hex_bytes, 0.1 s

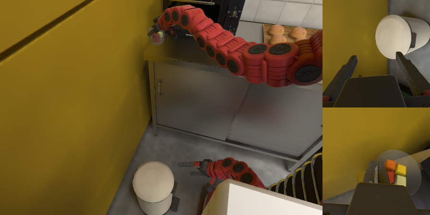R -65 501 1001, -50 64 58, 70 -10 71, 6. L 111 873 393, -66 68 32, 67 72 -16, 80. Camera 1509, -1 74 67, 100 1 0

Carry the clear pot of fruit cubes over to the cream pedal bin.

79E73E7B18138067F0FF7800800800800800800000
